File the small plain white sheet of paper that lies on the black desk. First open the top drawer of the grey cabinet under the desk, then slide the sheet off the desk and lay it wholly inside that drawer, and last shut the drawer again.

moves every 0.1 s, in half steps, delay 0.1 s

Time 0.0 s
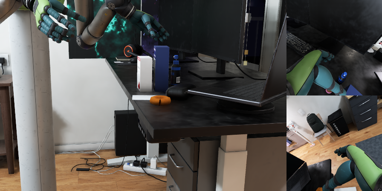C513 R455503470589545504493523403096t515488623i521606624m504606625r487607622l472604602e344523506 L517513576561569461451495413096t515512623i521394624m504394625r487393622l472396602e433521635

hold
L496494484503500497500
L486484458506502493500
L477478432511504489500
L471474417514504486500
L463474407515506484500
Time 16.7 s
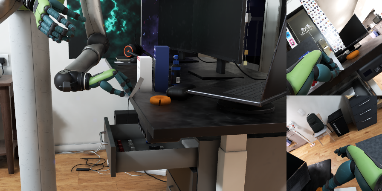C513 R455503470589545504493523403096t515488623i521606624m504606625r487607622l472604602e344523506 L487559512580560496440580503000t515459625i522449626m503452625r488453622l472451610e452525595

L431500492497502514500
L431510498495504521500
L437528509495504527500
L448540515494502530500
L469550520494498530500
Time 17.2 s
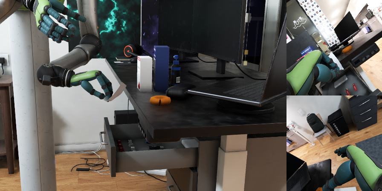C513 R455503470589545504493523403096t515488623i521606624m504606625r487607622l472604602e344523506 L469565513566575492425566501000t515459625i522449626m503452625r488453622l472451610e442526598

L489558523495496527500e491502521
L514568527497494525500e506500521
L536572527498494522500e516500520
L553572527501496519500
L563570525500498517500
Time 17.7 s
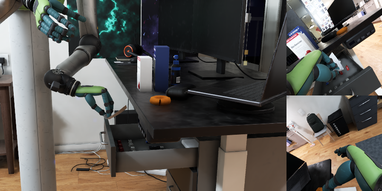C513 R455503470589545504493523403096t515488623i521606624m504606625r487607622l472604602e344523506 L474584520548587492412548496000t515458624i522449626m503452625r488453622l472451610e444526603

L565566520502500516500
L565564520503502514500
L563560519502502512500
L556556518504502509500e533494496
L551554515505504509500
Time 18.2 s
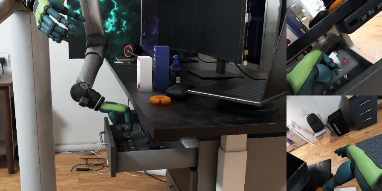C513 R455503470589545504492523403096t515488623i521606624m504606625r487607622l472604602e344523506 L490601525537593494407536498000t515458624i522449626m503452625r488453622l472451610e452525604

L548552514505506509500
L542550514505506507500
L537544512504504505500
L529538510504504505500
L522532507505504502500
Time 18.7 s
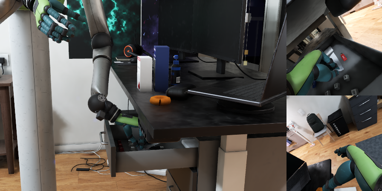C513 R455503470589545504492523403096t515488623i521606624m504606625r487607622l472604602e344523506 L501614529531595497405531504000t515458624i522449626m503452625r488453622l472451610e456524600

L513520506
hold
hold
hold
hold
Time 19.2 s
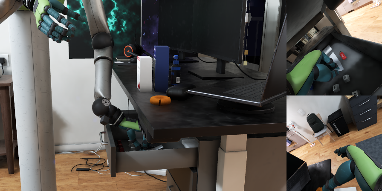C513 R455503470589545504493523403096t515488623i521606624m504606625r487607622l472604602e344523506 L503617530530595498405530506000t515458624i522449626m503452625r488453622l472451610e457524598

hold
hold
hold
hold
hold
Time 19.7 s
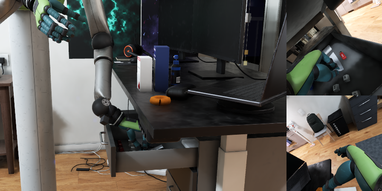C513 R455503470589545504493523403096t515488623i521606624m504606625r487607622l472604602e344523506 L503617530530595498405530506000t515458624i522449626m503452625r488453622l472451610e457524598

hold
hold
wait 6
L497498499t502487495i498509497m501504498r500499500
L496496500t501496498i499501499m501496500r499492501l498493501
L496496500t501509500i499490500m500485501r500487501l498483501
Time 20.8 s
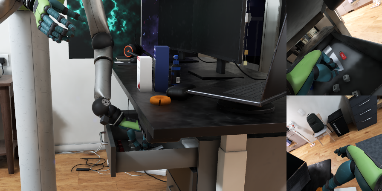C513 R455503470589545504493523403096t515488623i521606624m504606625r487607622l472604602e344523506 L502616529530595498405530506000t515458624i522449626m503452625r488453621l472451610e456524599

L496494500t501515500i499485500m500482500r500484500l499482500
L493492498t501517500i499482500m501484499r501489499l501488499
L490490497t500511500i500490499m501492499r500492499l501495499
L490484497496494495500t499504500i500497499r500494500l502497499
L488476496495490491500
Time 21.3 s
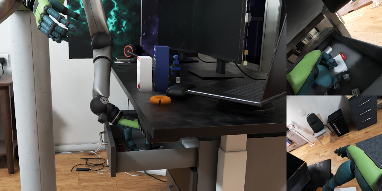C513 R455503470589545504493523403096t515488623i521606624m504606625r487607622l472604602e344523506 L501614529531595498405531505027t515474624i521431625m504432625r488435621l471432610e456524600

L474464495495486487500
L462450491494484485500l500499500e478504500
L450440487495486487500e478504504
L442434488496488491500
L436434490497490493500
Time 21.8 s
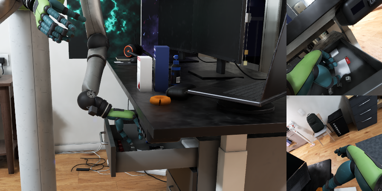C513 R455503470589545504493523403096t515488623i521606624m504606625r487607622l472604602e344523506 L492601527542591497409541491027t515474624i521432625m504432625r487432622l472430609e449525601

L434436489500492494500
L431440487500494494500
L428446491e470502499
L426456491500498500500
L430468496
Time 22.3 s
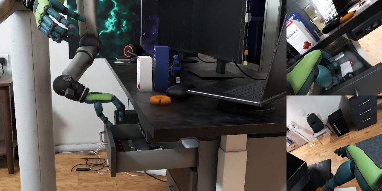C513 R455503470589545504493523403096t515488623i521606624m504606625r487607622l472604602e344523506 L473585524546589499412546485027t515474624i521432625m504432625r487432622l472430609e440526602

L438490500503498501500
L450514504503500503500
L457544510505502507500
L464566518505504509500
L467578521504506511500e487500494
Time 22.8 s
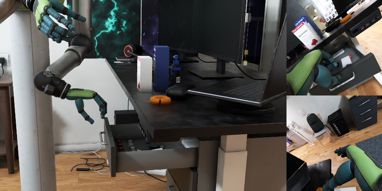C513 R455503470589545504492523403096t515488623i521606624m504606625r487607622l472604602e344523506 L458588525543590501411543487027t515474624i521432625m504432625r487432622l472430609e432526601

L470580522504506511500e500500489
L472564517504504509500e506500483
L473546514505502507500e506500483
L485524506501502504500e505500490
L494508502
